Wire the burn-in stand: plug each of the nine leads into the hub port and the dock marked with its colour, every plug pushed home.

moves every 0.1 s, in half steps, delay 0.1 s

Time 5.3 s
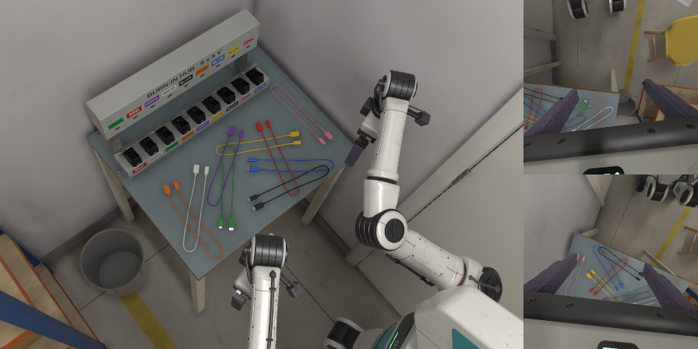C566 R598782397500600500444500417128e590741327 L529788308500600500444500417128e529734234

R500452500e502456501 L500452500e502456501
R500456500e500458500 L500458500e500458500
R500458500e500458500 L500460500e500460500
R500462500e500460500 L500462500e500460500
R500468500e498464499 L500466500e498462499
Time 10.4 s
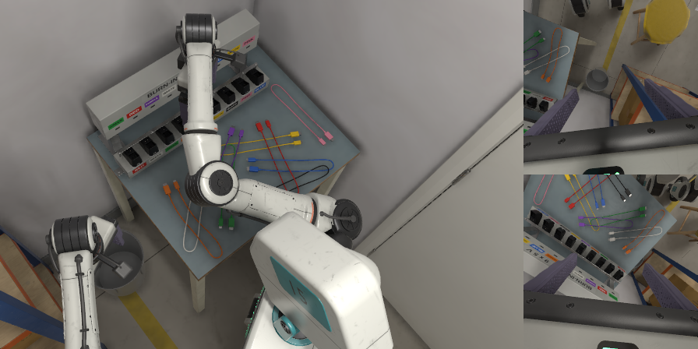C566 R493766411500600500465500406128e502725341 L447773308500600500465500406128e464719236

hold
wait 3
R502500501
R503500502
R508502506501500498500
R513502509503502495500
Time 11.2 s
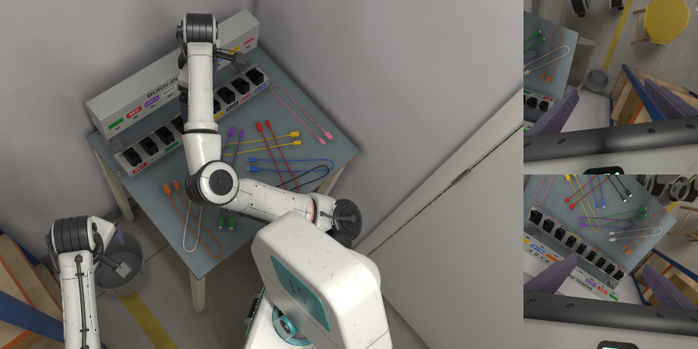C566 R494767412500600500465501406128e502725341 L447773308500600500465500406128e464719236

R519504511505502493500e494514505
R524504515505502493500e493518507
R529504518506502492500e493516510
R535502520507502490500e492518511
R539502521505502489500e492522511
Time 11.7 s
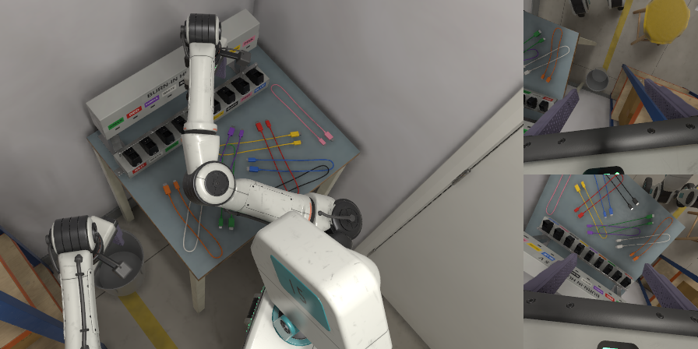C566 R501767416508600505463508407128e500730343 L447773308500600500465500406128e464719236

R544502521506502487500e491524513
R547498524509502484500e491528513
R553496523510502483500e491532513
R555494522510502483500e491534513
R558490519511502481500e491538513
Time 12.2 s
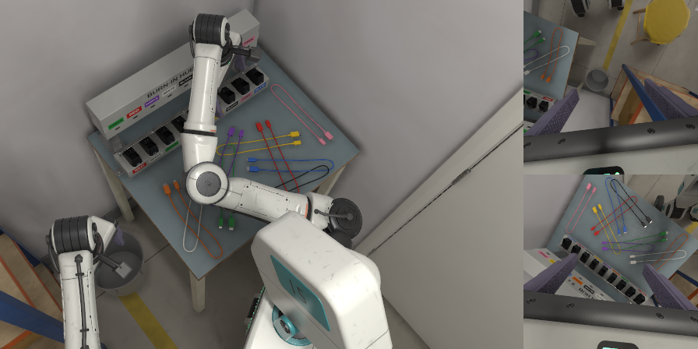C566 R514767422522597513464520409128e498737347 L447773308500600500465500406128e464719236

R559486517512502476500e491542513
R560480513513500475500e491546516
R562476510511500474500e493548517
R560472506512500472500e494552518
R558466502514500470500e497552515
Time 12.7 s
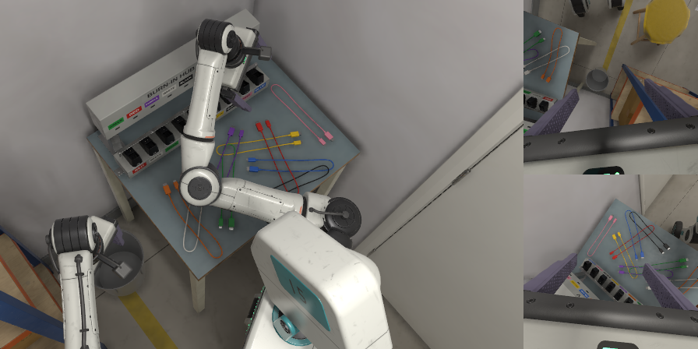C566 R531761425543587524470539413128e495750351 L447773308500600500465500406128e464719236

R552460495513500468500e498556516
R547456489513498465500e500562517
R542454483514498463500e502564514
R535450475512498462500e507570515
R522446472512496459500e511570515
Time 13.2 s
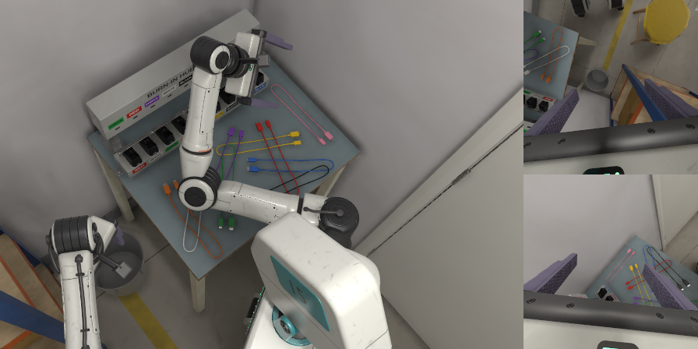C566 R543748421568565535488557419128e496767355 L447773308500600500465500406128e464719236

R510446475515494459500e514568515
R490440490520490458500e520568524
R467436506527486455500e527568534
R445436512527484451500e534566539
R427440510527482448500e539564538
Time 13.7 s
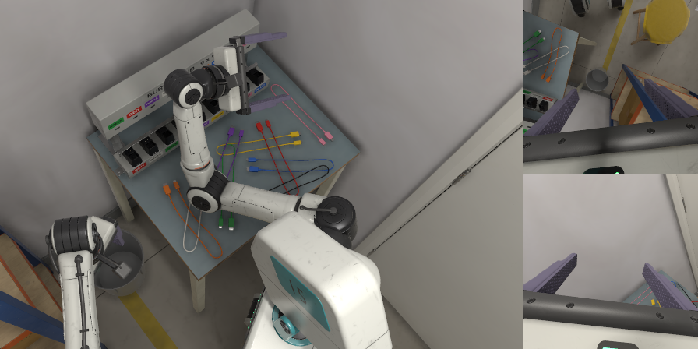C566 R537732420582523553524570433128e502785362 L447773308500600500465500406128e464719236

R410452502528478444500e543564536
R395466496526476440500e550568533
R378486489522476435500e556564532
R365508483519476432500e561560531
R357536477518476429500e567558530
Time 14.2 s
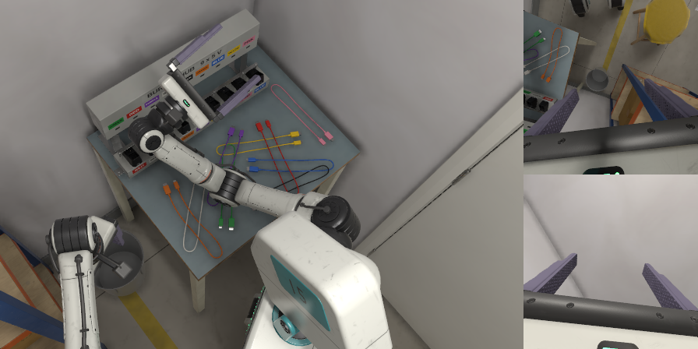C566 R506725417563464569574553459128e516803371 L447773308500600500465500406128e464719236

R353568469516476426500e572556529
R353602465514476422500e578552528
R373618454521482419500e586544534
R432578437545500429500e595524550
R497510417573518449500e593498566
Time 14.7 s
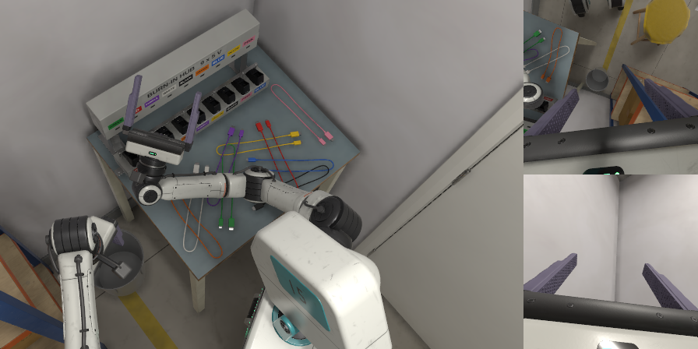C566 R473749405511421560597495476128e539815381 L447773308500600500465500406128e464719236

R530476396591528464500e588478572
R530490379597528471500e585466570
R523524371598524472500e583456563
R520558372600522473500e582448558
R521594380601520476500e579442551
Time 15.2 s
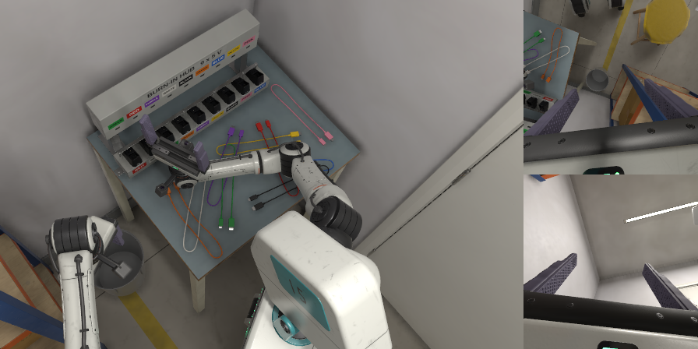C566 R479753374486404477586499449128e563806398 L447773308500600500465500406128e464719236

R525628395599514475500e576436544
R536654415599510475500
R553674439601506476500
R569688468598500476500
R590692498596494475500
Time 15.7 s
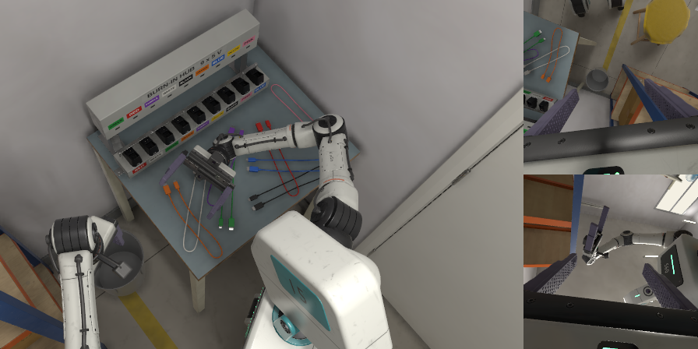C566 R491797354463464414585525453128e582786408 L447773308500600500465500406128e464719236

R611688527593490475500
R628676554591484476500
R633652568582478477500
R609616565570476481500
R569586554558474484500
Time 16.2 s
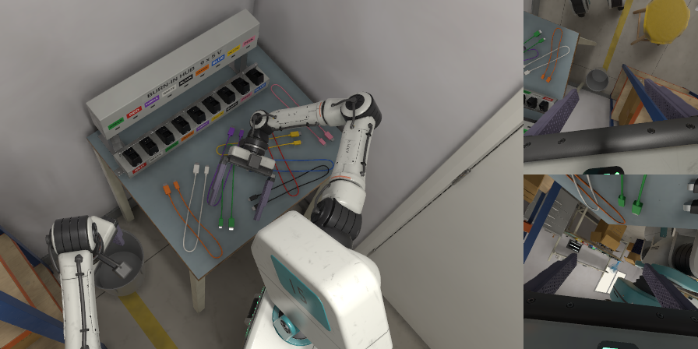C566 R523841368478543412595529490128e594764410 L447773308500600500465500406128e464719236

R537566548551476490500
R519554553551480494500
R509546563551482497500
R501538572550484499500
R494532577548486502500
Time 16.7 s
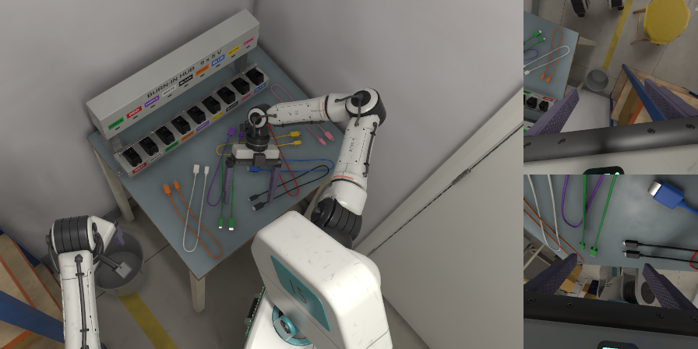C566 R529855384495580440596521520128e595762410 L447773308500600500465500406128e464719236

R489524581548488505500
R484514582547490506500
R475506580544494507500
R464500568538498505500
R454498544530504499500
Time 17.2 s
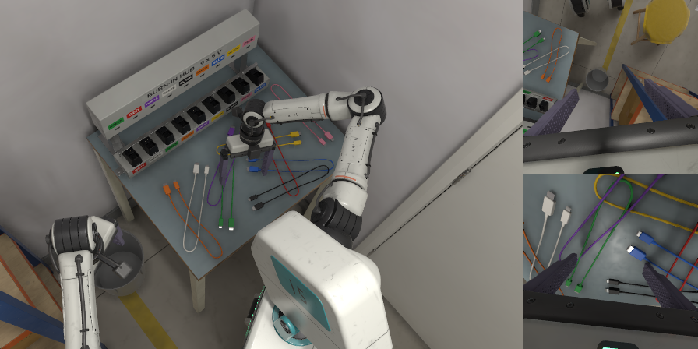C566 R524859405494597477593514535128e594761410 L447773308500600500465500406128e464719236

R450498519520510492500e466542510
R449498503514514490500e451540510
R447492499514518490500e447532509
R450490499516518492500
R453488501516518494500
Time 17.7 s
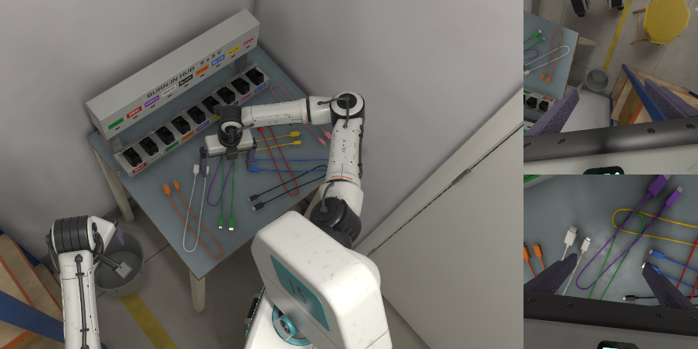C566 R510857407500600493597501523128e582771412 L447773308500600500465500406128e464719236

R454484502515518496500
R456482503514518498500
R457482502514516500500
R462482502514514500500
R466480503513514502500
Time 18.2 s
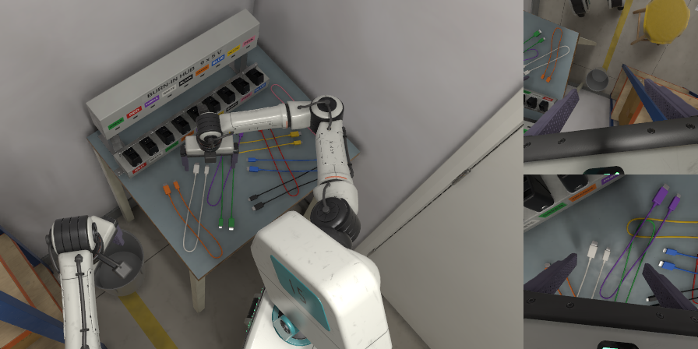C566 R498853408502600507600497507128e571777412 L447773308500600500465500406128e464719236

R469482502510514503500
R473484500509512501500
R477486501509510501500
R480486501508508503500
R484488501506506502500
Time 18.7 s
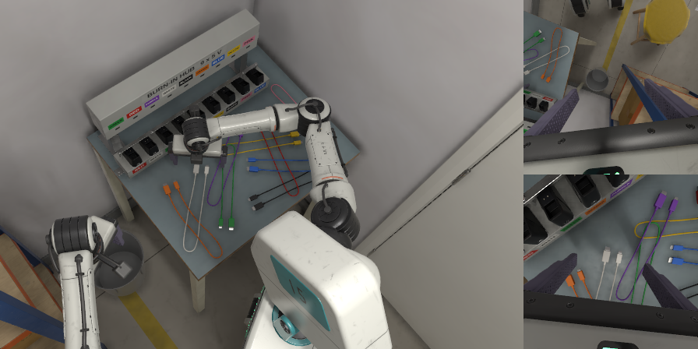C566 R491848408501599515600499496128e564778411 L447773308500600500465500406128e464719236

R490492500504504501500
R494496501
R497498500502502501500
hold
hold
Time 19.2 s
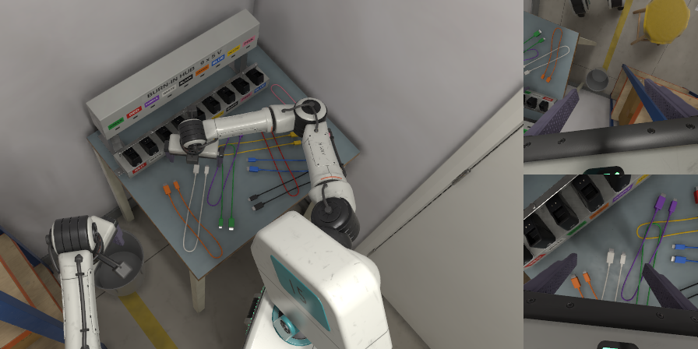C566 R489847409501598518600500493128e562779411 L447773308500600500465500406128e464719236

R500500500500500500460
R500500500501500498460
R498500499503500500460
R500500497504500501500
hold
R500500500503502500460
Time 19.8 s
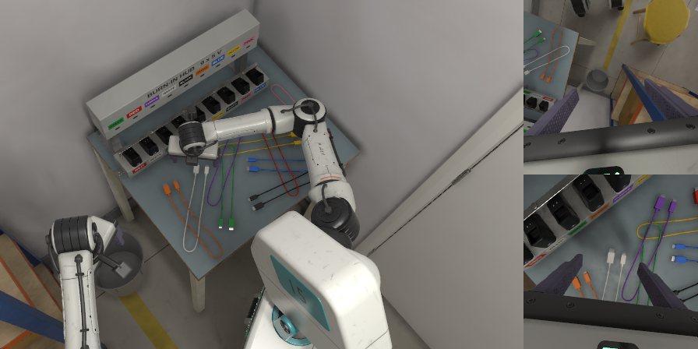C566 R489847408501598520600500493088e562779411 L447773308500600500465500406128e464719236

R500500500501500498460
R500500500500500500460
R500500500500500500460
R500500500500500500460
R500502500500500500476
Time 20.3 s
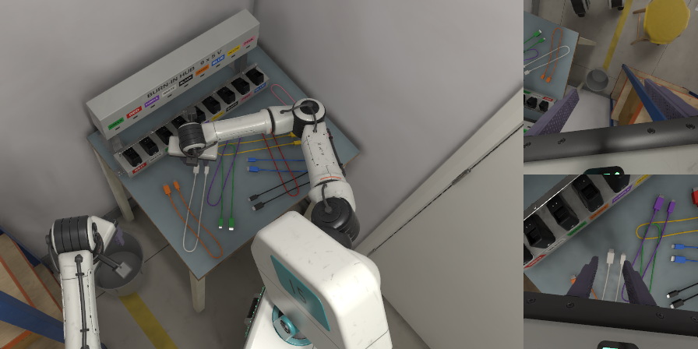C566 R489847408502598521600500493042e561779411 L447773308500600500465500406128e464719236

R500504500
R500510500
R500524500
R500538500
R500550500
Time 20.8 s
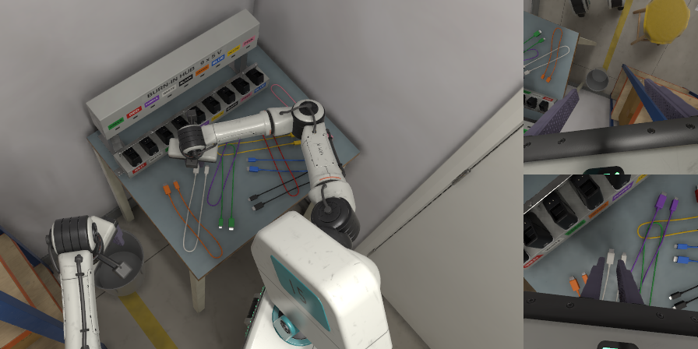C566 R489852408502598521600500493024e561781410 L447773308500600500465500406128e464719236

R500556500
R500552500
R500542500
R500526500
R500512500
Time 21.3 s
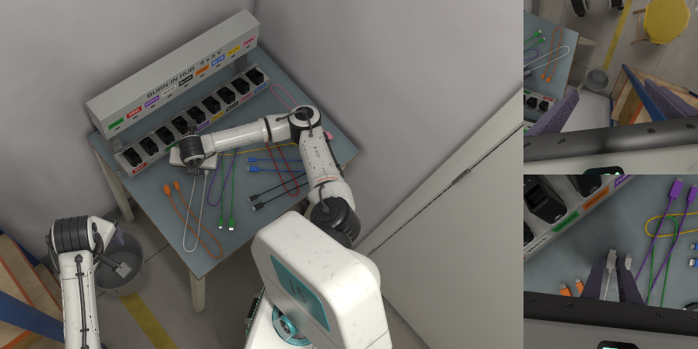C566 R489864408502598521600500493024e561785409 L447773308500600500465500406128e464719236

hold
hold
R500502500500500500476
hold
hold
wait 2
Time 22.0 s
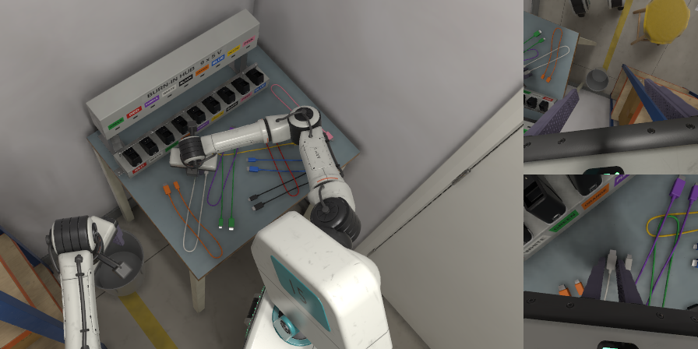C566 R489864408502598521600500493016e561785409 L447773308500600500465500406128e464719236

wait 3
R500496500 L500500500501498498460
R500484500 L502500501505492493460
R500456500 L503502502513480485460
R499430502 L503504502522466476500
R498406503500498500500 L502510504532454466500
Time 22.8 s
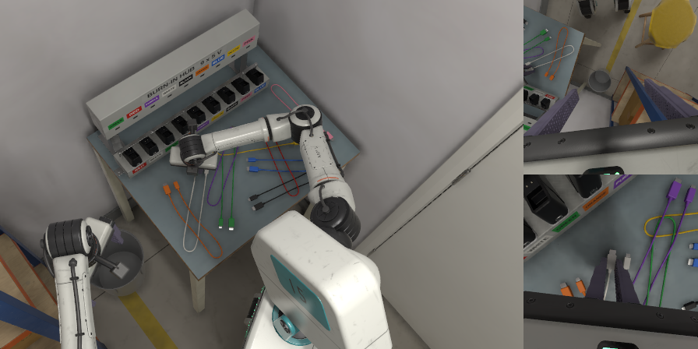C566 R489858408501598521600500493016e562782410 L447774309507599507476509403128e462722231

R497394508498494499500 L503516507536446459500
R490386525498482499500 L503524507537444458460e478550406
R484388543500468500500 L501528508538442456460e486556399
R479402561501454498500 L499536509538442456460e492568397
R475422573501444498500 L494544508538442456460e503572399
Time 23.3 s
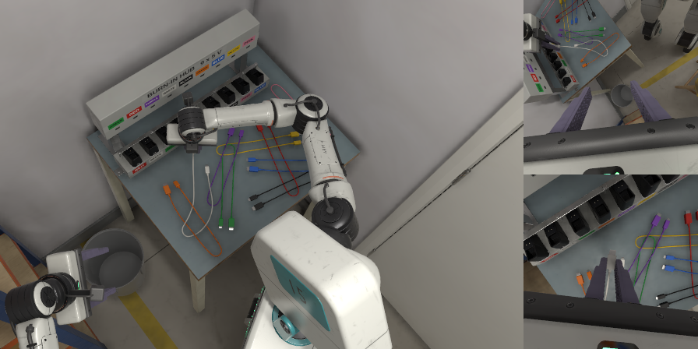C566 R487829415498598520599500511016e562772412 L448780310528582550535539415055e457737205

R472452578500440500500 L493552507538442456470
R473476576502442501500 L491558506538442456500
R473494569502450501500 L489566505538442456500
R474504558502460501500 L485572504537444458500
R479512539502476501500 L486568502533450464500
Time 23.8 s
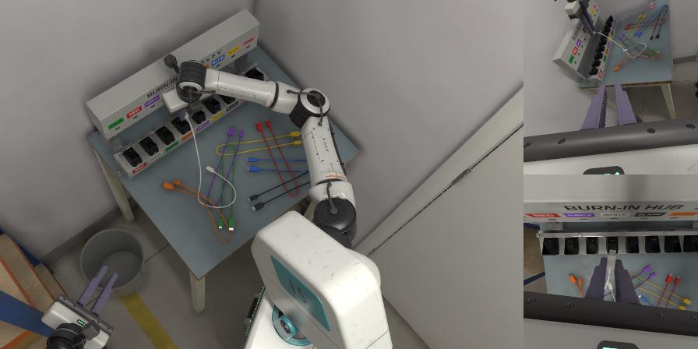C566 R480819435489598516582500558016e559770412 L446796312517547587587535464017e462759182

R484514526502488501500 L487562501528458471500
R486512520 L488558499524462473500
R488512516502498501500 L487556498520466475500
R488512514 L488554499519470479500
R489512512 L492550497517476483500
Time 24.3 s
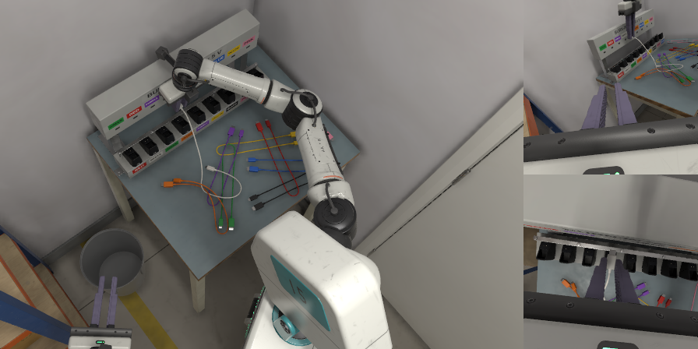C566 R475823441486598515576500565016e555771411 L442812312491523597599513506017e471782176

R493508510 L495536497511482488500
R495504507 L497522498506490492500
L500508500502496497500
L500504500
L502500501500500500500
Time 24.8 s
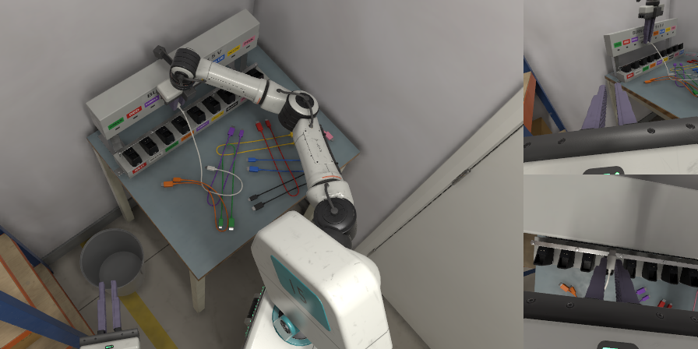C566 R474824443486598516576500565016e554771411 L441819311481517597598504518017e476792176

hold
L500500500
hold
R499500502
R495498507
R493498510
R493500510
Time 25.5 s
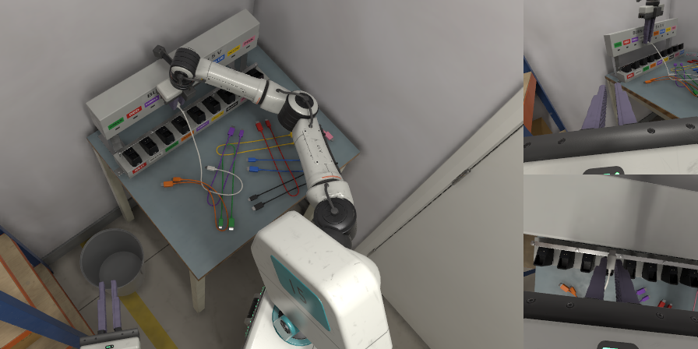C566 R473824444486598515576500565016e553771411 L441819311482517597598503518017e476792176

R493500510503500502500
R490498510
hold
R493498507503502502500
hold
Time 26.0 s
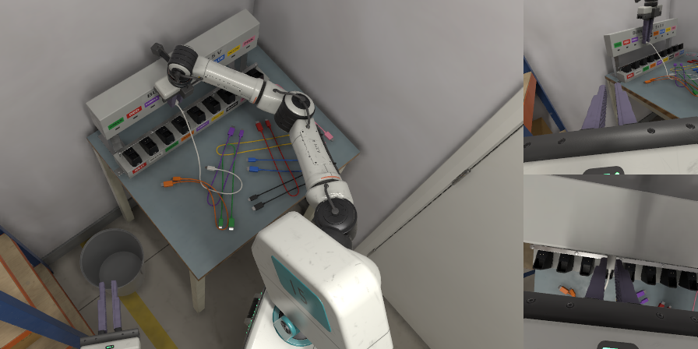C566 R472824445487598516576500565016e551771410 L441819311482517597598503518017e476792176

hold
R493498510
R489498512
R488498514
R487498515
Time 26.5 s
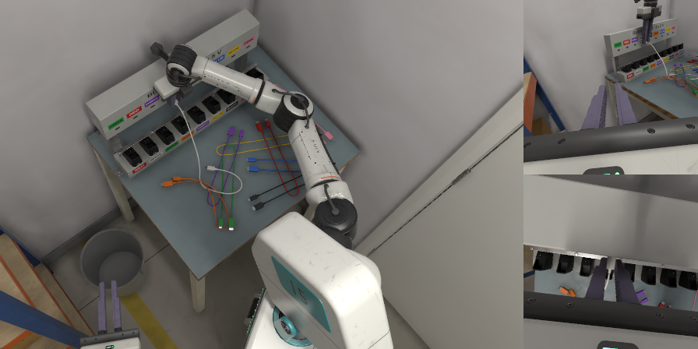C566 R472824446487598516576500564016e550771410 L441819311482517597598504518017e476792176

hold
hold
hold
R495498507
R498500503503500502500
R500500500502500501500
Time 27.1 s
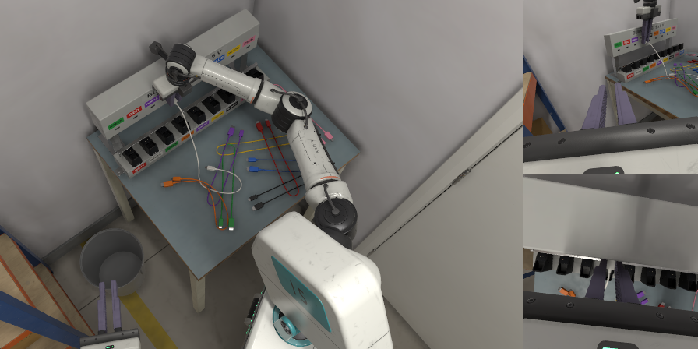C566 R472824446487598516576500565016e550771410 L441819311482517597598503518017e476792176

R502500497500500500500
hold
hold
R502500497498500499510
hold
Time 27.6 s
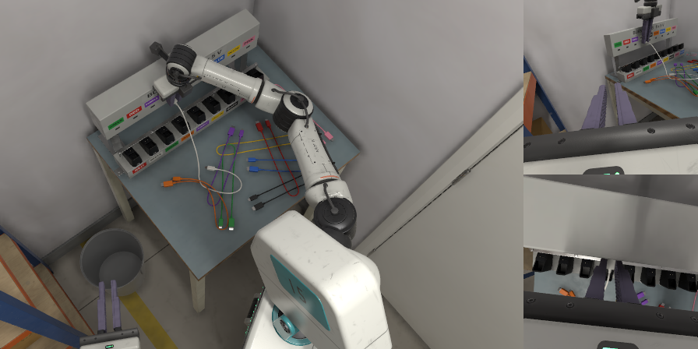C566 R472824446487598516576500565016e550771410 L441819311482517597598503518017e476792176

hold
R502500497500500500500
hold
hold
hold
hold
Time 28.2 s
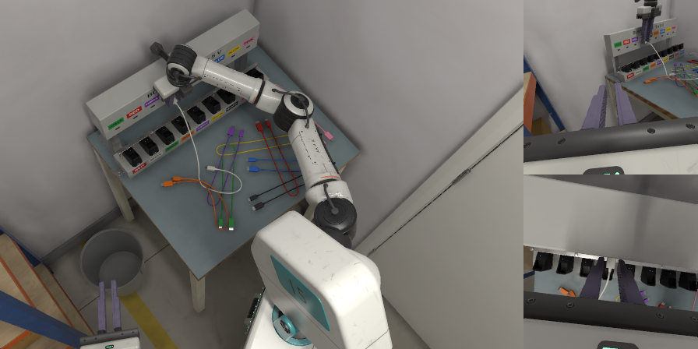C566 R472824446487598516576500565026e551771410 L441819311482517597598503518017e476792176

hold
R501496498
R503488495
R508476489500498500500
R511468478498496499500
R510472458495486497500
R511482436495474494500
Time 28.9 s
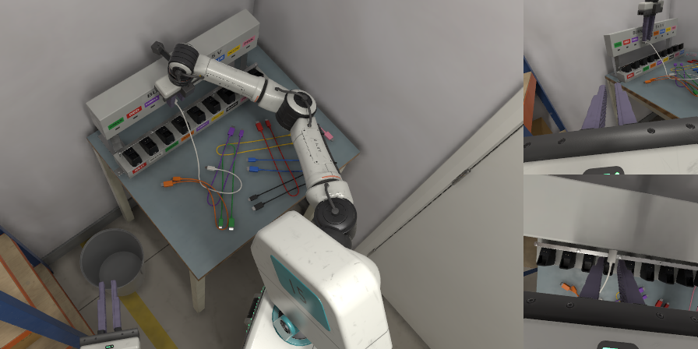C566 R474819442487598515574500567026e553769411 L441819311482517597598503518017e476792176

R508492413493460490500
R506498394489448487482
R504500383489444485500
R506500384490444483500
R507502397494450484500
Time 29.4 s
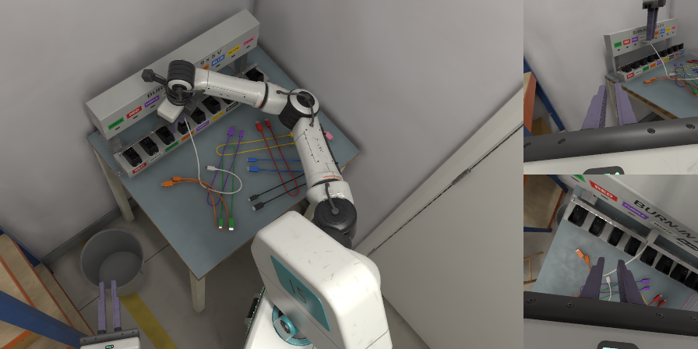C566 R476817415494600503539500592006e552770410 L441819311482517597598503518017e476792176

R505506417495460487500
R501522447496476492500
R500542476498488496500
R501572491
R500594497
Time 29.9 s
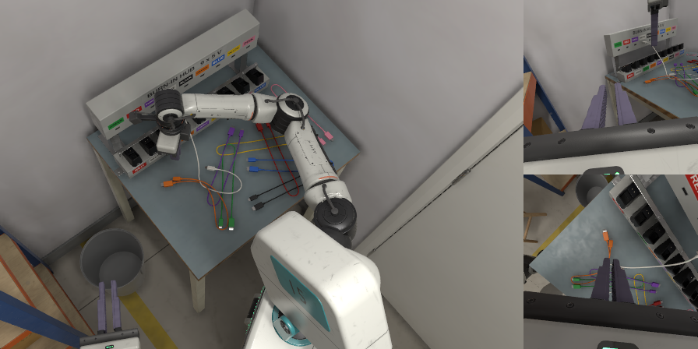C566 R476824400502600500514500599005e548774409 L441819311482517597598503518017e476792176

R500596500
R502584501
R500556500
R499528502
R500510500
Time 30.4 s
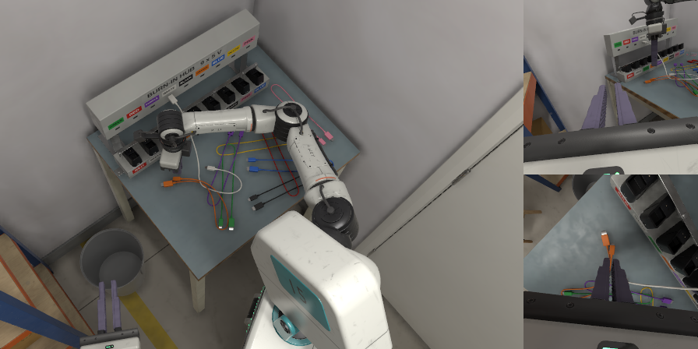C566 R477845400502600500514500599005e550780408 L441819311482517597598503518017e476792176

hold
hold
hold
R499500502500498500515
R498500503
R496500502498496499500
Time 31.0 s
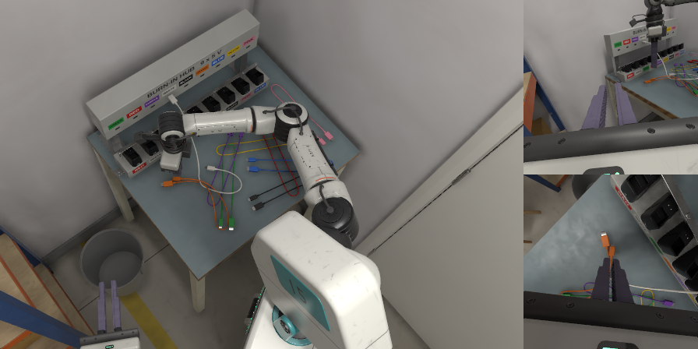C566 R477846400502600500513500599005e550780408 L441819311482517597598503518017e476792176

hold
R499500502
hold
R500506500
R500516500
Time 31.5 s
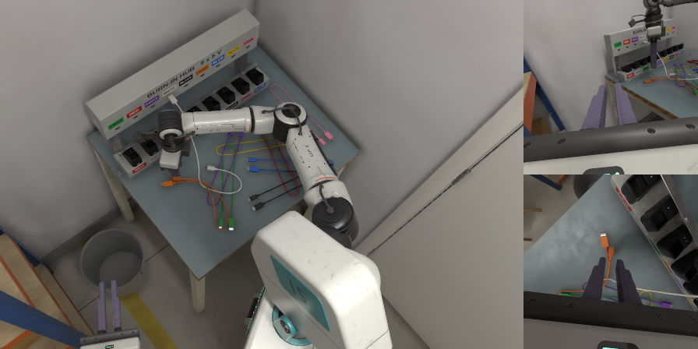C566 R476846400502600499512501599020e549780408 L441819311482517597598503518017e476792176

R500530500
R500542500
R503552500
R502554501
R502548501
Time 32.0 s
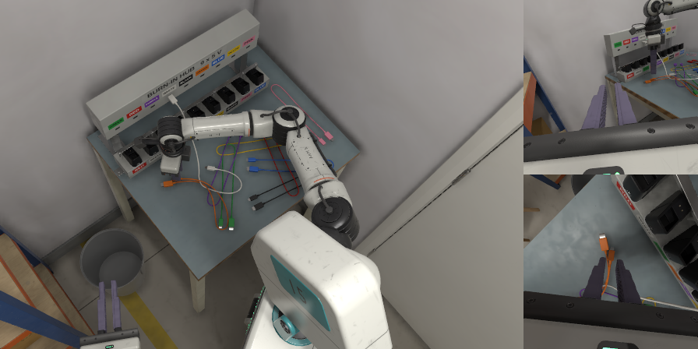C566 R476856400503600499512501599020e549784407 L441819311482517597598503518017e476792176

R500540500
R501526498
R501512498
R500506500
hold
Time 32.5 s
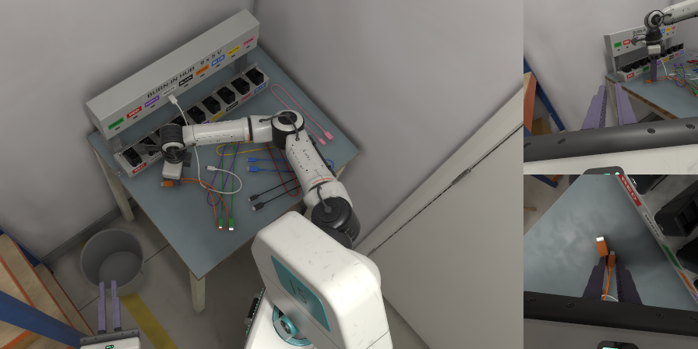C566 R477863400502600499512501599020e550786406 L441819311482517597598504518017e476792176

R498504499500500500480
hold
hold
hold
hold
hold
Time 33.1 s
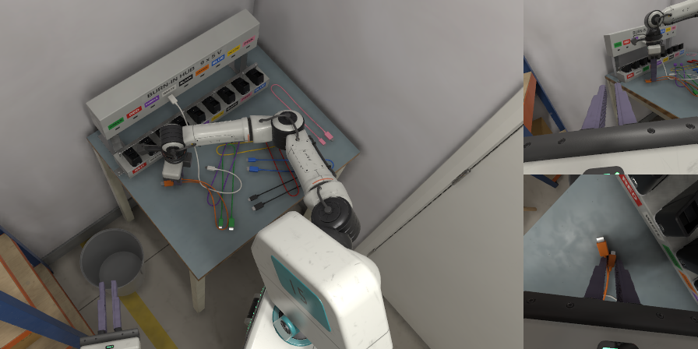C566 R477863400502600499512501599012e549786406 L441819311482517597598503518017e476792176

hold
hold
R499498502
R499484502
R500454503502502501500
R505424506500506503500
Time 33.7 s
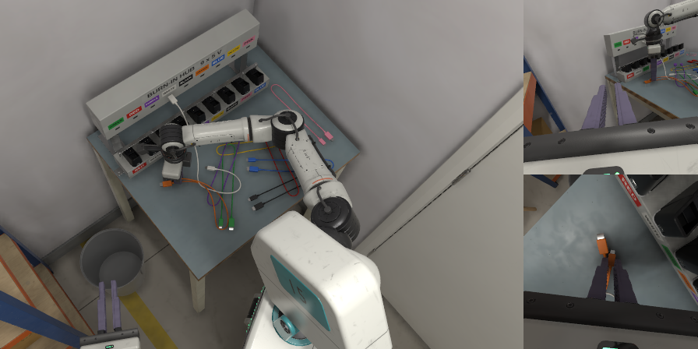C566 R476861400502600499512500599012e550785407 L441819311482517597598503518017e476792176

R515408523503522510500
R529408542506540516500
R543428560508558523500
R551456570512570528500
R547486568515568528500
